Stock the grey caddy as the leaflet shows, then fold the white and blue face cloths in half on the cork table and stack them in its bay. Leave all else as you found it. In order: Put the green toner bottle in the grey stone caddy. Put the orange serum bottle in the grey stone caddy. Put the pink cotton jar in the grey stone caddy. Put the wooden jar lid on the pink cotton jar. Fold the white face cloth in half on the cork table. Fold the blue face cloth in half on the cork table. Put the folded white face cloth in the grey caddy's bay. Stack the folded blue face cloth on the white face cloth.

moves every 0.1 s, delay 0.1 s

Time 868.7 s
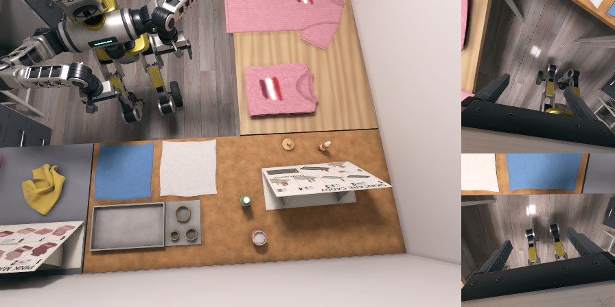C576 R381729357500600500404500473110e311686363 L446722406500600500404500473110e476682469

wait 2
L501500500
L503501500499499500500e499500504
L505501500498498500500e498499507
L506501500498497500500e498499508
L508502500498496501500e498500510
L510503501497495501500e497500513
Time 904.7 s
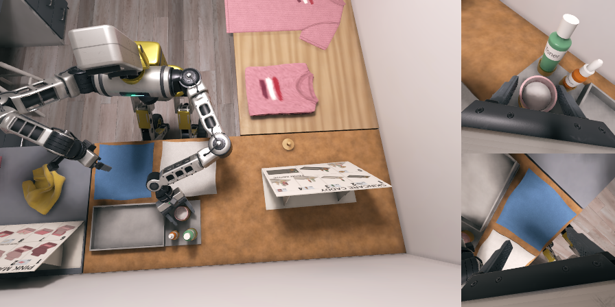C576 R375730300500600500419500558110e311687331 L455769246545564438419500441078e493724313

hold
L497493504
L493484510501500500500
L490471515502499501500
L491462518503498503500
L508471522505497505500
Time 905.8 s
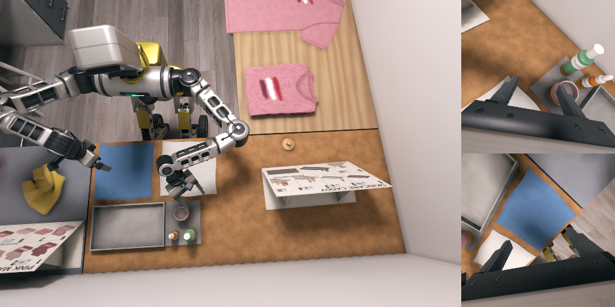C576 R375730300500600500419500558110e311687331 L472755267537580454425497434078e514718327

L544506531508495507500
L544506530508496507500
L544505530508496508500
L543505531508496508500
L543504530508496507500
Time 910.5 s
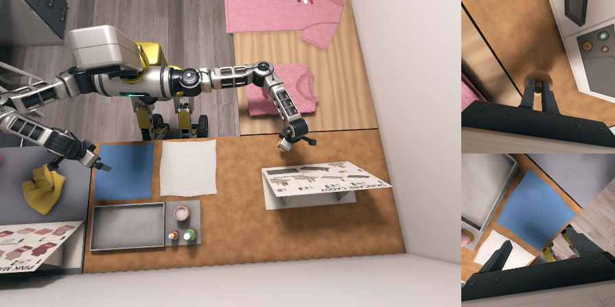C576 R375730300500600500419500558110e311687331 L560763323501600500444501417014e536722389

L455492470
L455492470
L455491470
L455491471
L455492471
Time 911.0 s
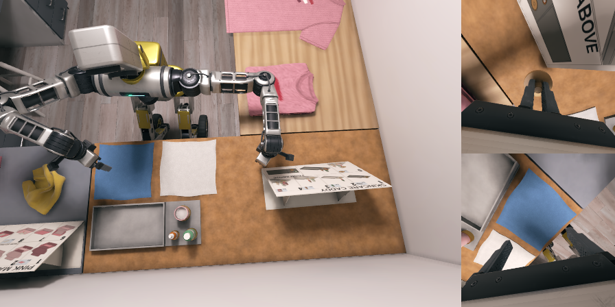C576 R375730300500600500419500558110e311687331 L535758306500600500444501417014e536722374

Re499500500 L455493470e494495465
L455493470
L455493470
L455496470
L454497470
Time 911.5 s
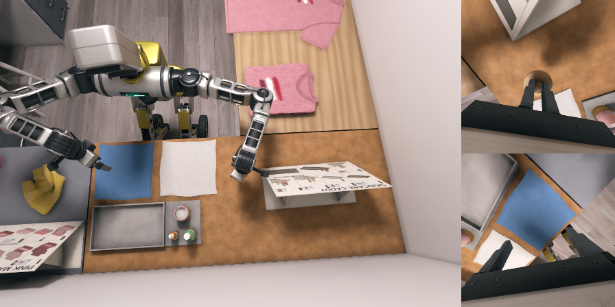C576 R375730300500600500419500558110e311687331 L510755290500600500444501417014e531720353

L454498470
L455499470
L455500469e474493463
L455500470
L454499470
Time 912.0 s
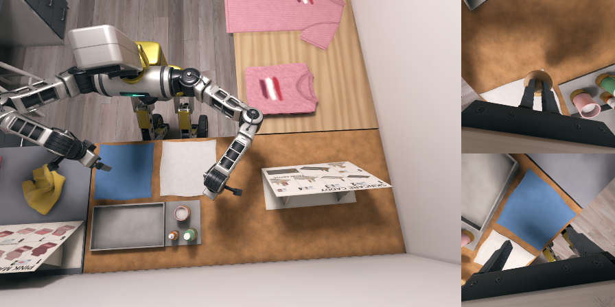C576 R375730300500600500419500558110e311687331 L487754274500600501444501417014e521718335

L454500470
L455500470
L455500470
L457500471
L466500477
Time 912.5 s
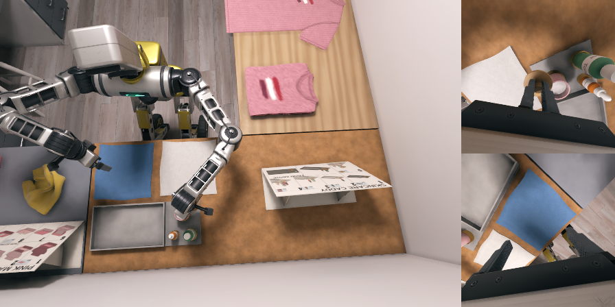C576 R375730300500600500419500558110e311687331 L460754256500600501444501417014e494715314

L477499484
L488499492
hold
hold
L501500500
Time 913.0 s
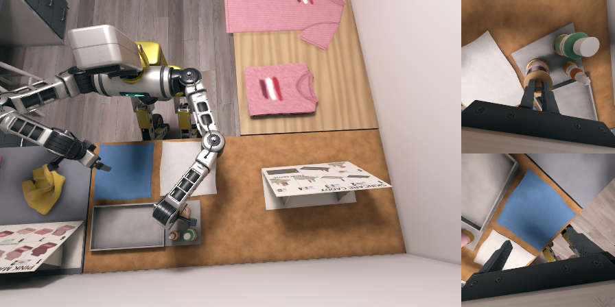C576 R375730300500600500419500558110e311687331 L451754250500600500444500417014e486714311

L500502500
L501509500
L503516500
L502517500
L501513500
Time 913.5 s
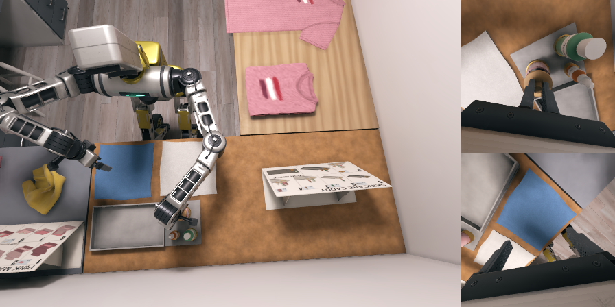C576 R375730300500600500419500558110e311687331 L452759250500600500444500417014e488717311

L500506500
L500502500
hold
hold
R508500500500504500500 L500501500500500500520
R517500500500509500500 L500499500
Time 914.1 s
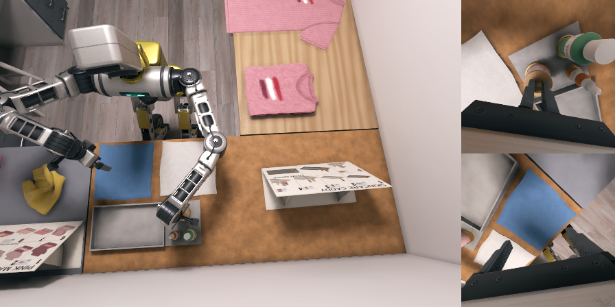C576 R375730300500600500419500559110e311687331 L452761250500600500444500417017e488718311

R525500501500513500500 L501490502
R531500501500516500500 L503479506500498500500
R534502501500517500500 L511477519500493500500
R535506501500517500491e529491493 L520483534500488500500
R535513501500518499500e529493493 L526492543500486500500
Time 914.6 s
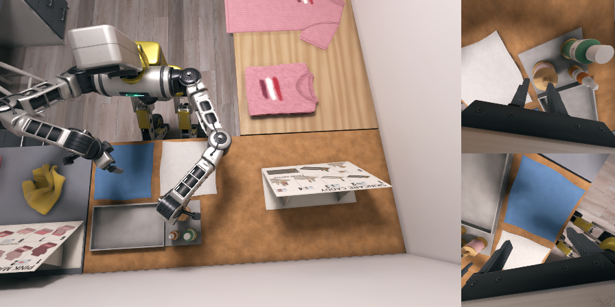C576 R391730300500600500439500579110e323683327 L455753256500600500450500413034e492715313

R534519501500518499481 L527499545501485500503
R533528501500517500500 L526506546501484500500
R533536501500516500485 L526511545501484500506
R531541501500515499500 L526517544501485501500
R528542500500514499485 L525521543501485500504
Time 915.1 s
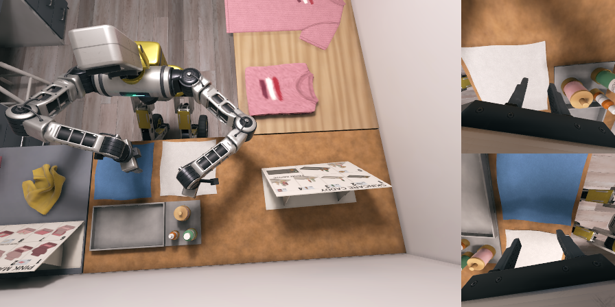C576 R411748301500600500470500595072e342684320 L471756283500600499479499402040e519719333

R527543500500514500500e529512491 L524524542501485500500
R526544501499514500492e531513492 L522527539501486500503
R522545501499512499500e526517491 L520533535501488500500
R516544500500508499500e521519492 L516536528501491500500
R509536500500504500500 L509532516501495500500
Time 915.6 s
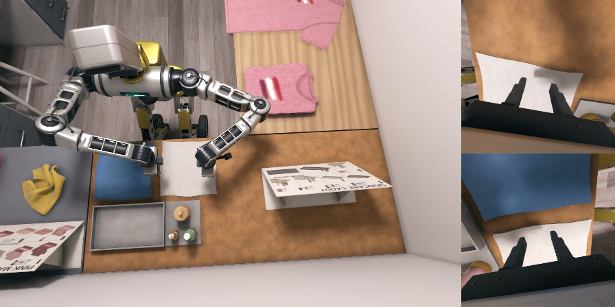C576 R424772301500600500493500600049e358693315 L482773303500600500503500400047e532724354

R504525500 L503525506500498500500
R500513500 L501514501
R500504500500500499500
R500500500 L500500500
hold
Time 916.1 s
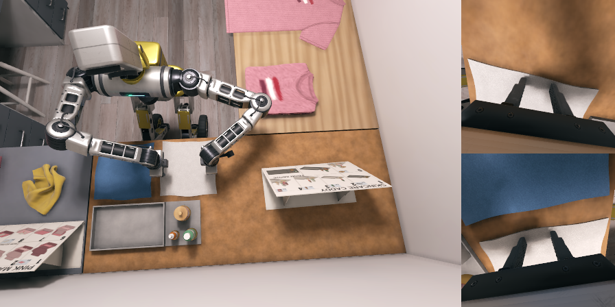C576 R425779301500600500494500600049e359696314 L483780304500600500505500400047e532726357

hold
R500503501 L500503500
R500506502 L500507499
R500508502500501500500 L500508499
R499507502 L499507499
R499505502
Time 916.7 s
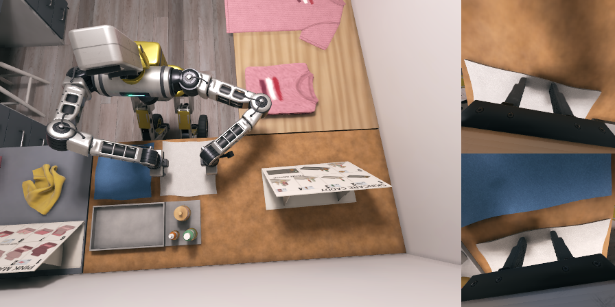C576 R425781302501600500495500600049e360697314 L483781304500600500505500400047e532726356

R499504501501500501490 L500505499500501501490
R500504501501500501490 L500505499500501501490
R500504499500500500490 L500506499501500500490
R500504499500500500490 L500506498501500500490
R499504498500500501490 L500505498500500500490
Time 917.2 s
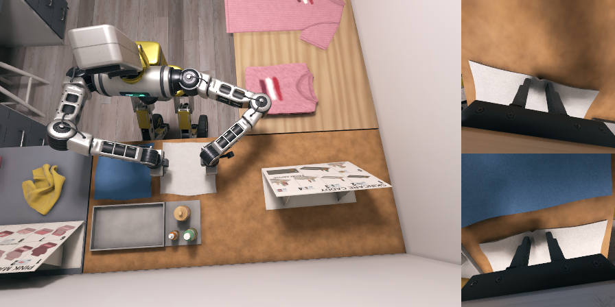C576 R425782302501600500495500600032e360697313 L483782304500600500504500400031e532726356

R500504498500500501490 L500505498500500500490
R500504498500500500490 L500505499500500500490
R500504497500500500490 L501505499500500500490
R500504497500500500490 L501505499500500500492
R499504498500500500492 L501506499501500500492
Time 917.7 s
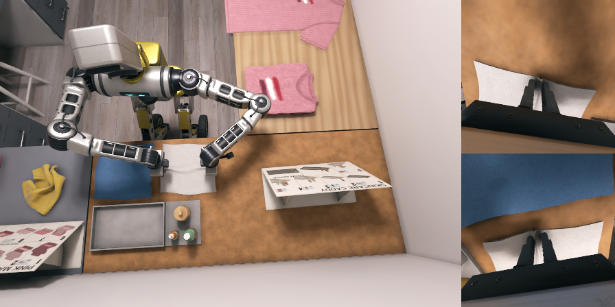C576 R425782302500600500495500600016e360697313 L483781303500600499504499400009e532726356

R499504498500500500492
R499504499500500501495
R499504499500500501495
hold
hold
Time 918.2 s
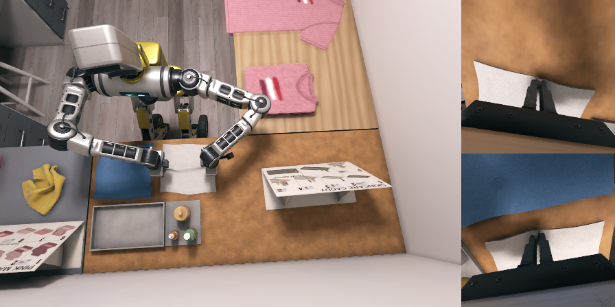C576 R425781301500600499495501600007e360697313 L483781303500600500504500400007e532727356

R499494495 L501495497500500500500e500494498
R500484489 L501484492499500500500e498492495
R500474480498500500500 L501474482498500500500
R501469473497500500500 L501468474497500500500
R501467469496500500500 L501466470496500500500
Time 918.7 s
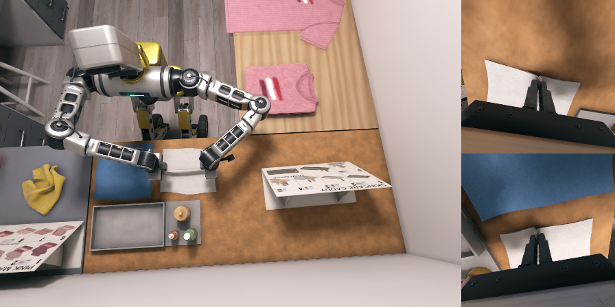C576 R425771293500600497495503600005e359694314 L483771296500600498504498400006e530723351

R502466468495500500500 L502466468495500499500
R501464466493500500500 L502464466493499499500
R501463465491500500500 L501463465492500499500
R501466469491500500500 L501467470491500500500
R501475478492500500500 L501477478492500500500
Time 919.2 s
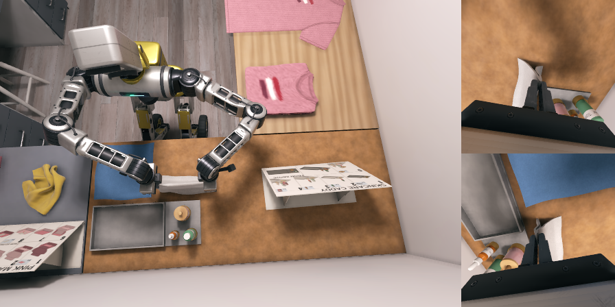C576 R426752275500599485495515599005e362690317 L484752278500599485504485401006e525718342

R501498497 L501499497
R500520516500500500500 L500519516500500499500
R499525530503500500500e491497500 L499525530503500500500
R498522537505500500500e491495501 L498522537505500500500
R498522538506500500500e493499500 L499523539506500500500
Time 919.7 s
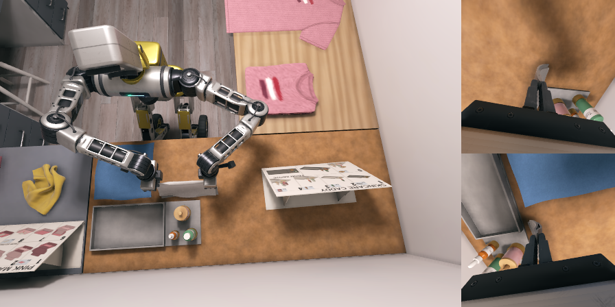C576 R426757282501599484495516599005e360689317 L484757285501599484504484401006e528720346

R498526536506500500500e495503498 L499526536506500501500
R498527534506500500500e498505497 L498527533506500501500
R498527531506500500500 L498527531506500500500
R499526525506500500500 L499525526506500500500
R499523520505500500500 L499522520505500500500
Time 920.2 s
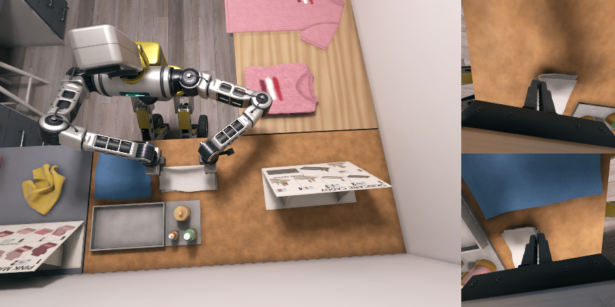C576 R425771301501600494495506600005e358690316 L483772304500600495504495400006e533723357

R499519516504500500500 L500520515504500500500
R500516512503500500517 L500516512503500501516
R500509508 L500508509
R500500506501500500530 L500500505500500500523
R500490504 L499491504
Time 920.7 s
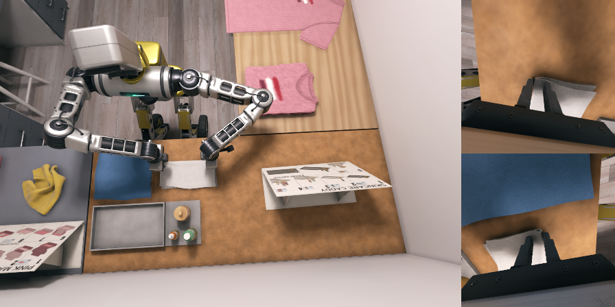C576 R425779308500600500495500600040e359694315 L483779311500600500504500400040e534725362

R497484504 L497484504
R486478501 L487478501
R473476497 L473476497
R460485494500499500500 L460485494e485495459
R452496492500499501503 L452496493501500500504e478496451
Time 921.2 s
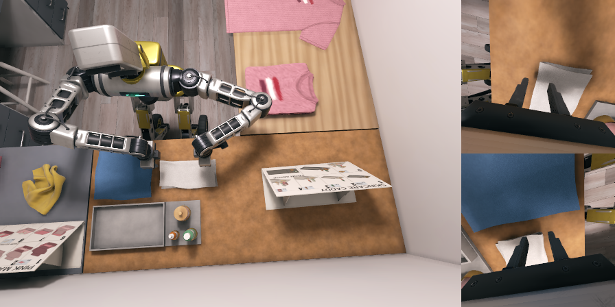C576 R416769308501600500495500600040e351689317 L474769311500600500504500400040e532724356

R448501491 L448501492e472499449
R448501491 L448501491500499500503
R448500492 L448500492
R447501492500500500503e455503519 L448500492
R448500491e457504522 L448500492e457496463
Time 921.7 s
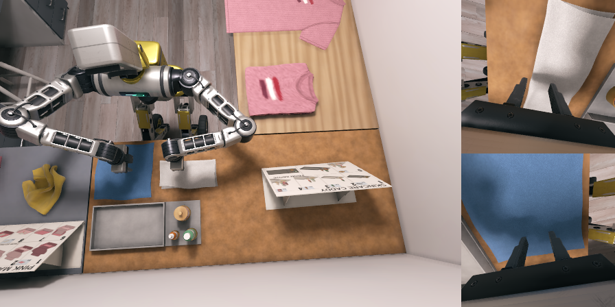C576 R385769303501600500495500600046e320688324 L443769306500600501505500400044e511723325

R448500491e459507523 L448500492500500500503
R448500491 L448500491
R449502492 L448502491
R453509493 L452509493499500501500
R459517493500500501503e474525515 L460517494
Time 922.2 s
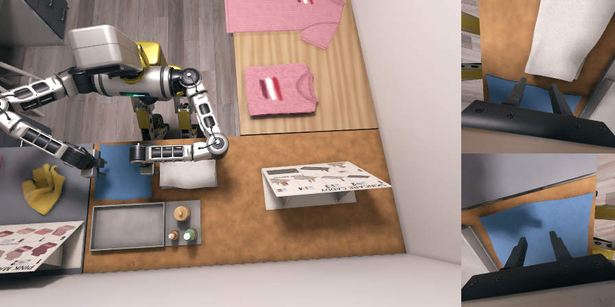C576 R359770298501600500495500600046e302693335 L417770301501600501505501400047e490722312

R475522495 L476522496
R491522498 L491522498
R499513500 L500514500
hold
hold
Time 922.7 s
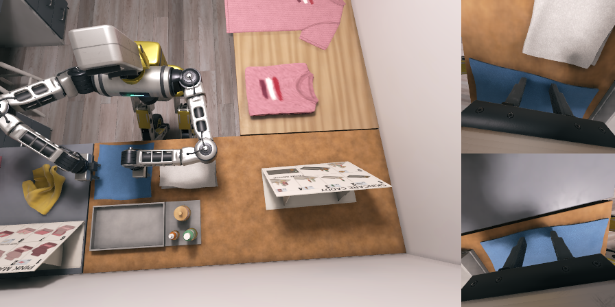C576 R350779297500600500494500600049e295702338 L408779300500600500505500400047e479726308

R501500500
hold
hold
R500503501 L500504499
R500507502e498507499 L500507499
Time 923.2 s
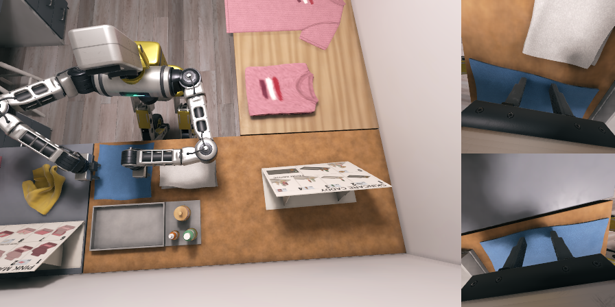C576 R350780297500600500495500600049e295702338 L408780300500600500505500400047e480727308

R500508502e497510499 L500508500
R500507502e497508500 L500507500
R500505502500500500497e499505500 L500505500
R500504502501500500490 L500505500501500500490
R500504501501500500490
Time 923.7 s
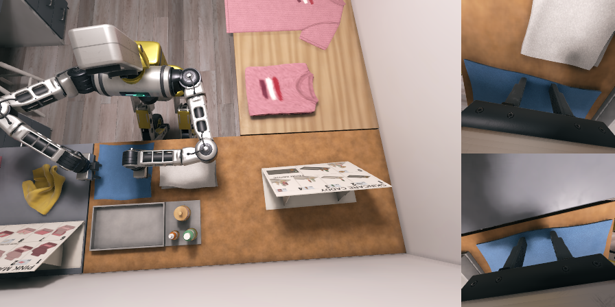C576 R350782298500600499495501600041e294705338 L408781300500600500505500400047e480728308

R500504499500500500490 L500505499500500500490
R500504498500500500490 L500505498500500500490
R499504498501500500490 L500505498500500500490
R499504498501500500490 L500505498500500499490
R499504498500500500490 L501505498500500499490
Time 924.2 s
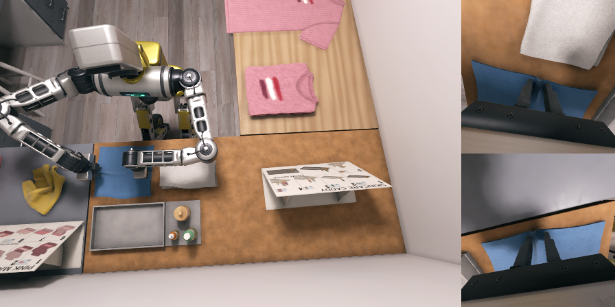C576 R350781297500600500495500600023e294705338 L408781300499600500505500400022e480728308

R499504498500500500490 L501505498501500500490
R499504499500500500492 L501505498501500500492
R499504499500500500493 L501505498500500500493
R499504500500500500495
R499504500501500501495
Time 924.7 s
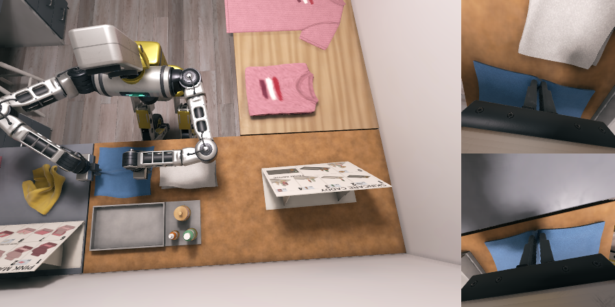C576 R350781297501600499494501600006e294705338 L408781299499600500505500400007e480728308

hold
hold
hold
R500494496500500500500 L501495496
R500484490 L501483490499500499500
R501474480498500500500 L501473481498500499500
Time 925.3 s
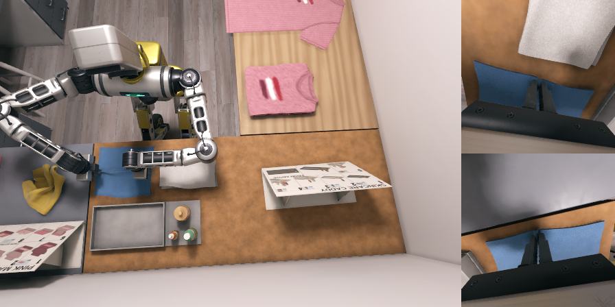C576 R350780296500600500494500600005e295705337 L408781299499600500505500400006e480727308

R501468473497501500500 L501468475497500500500
R501467470496500500500 L502467470496500500500
R501466468495500500500 L502466468495500500500
R502463466493500500500e512485494 L501464466493500499500
R502462465491500500500e513484495 L501463465491500499500
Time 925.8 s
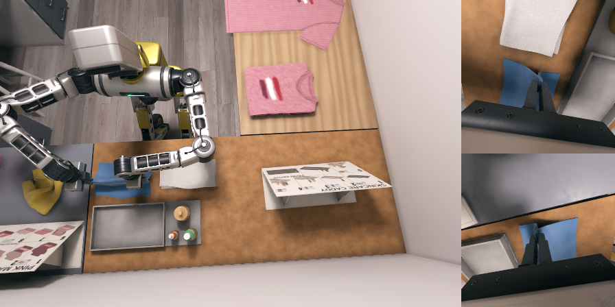C576 R351764282501600494495506600005e299699335 L409764284500600494505494400006e477718308

R501467469491500500500 L502467470491500500500
R501477478492500500500 L501477479492500500500
R500498496 L500499497
R499519516500500500500 L499520517501500500500
R498525530503500500500 L499525530504500500500
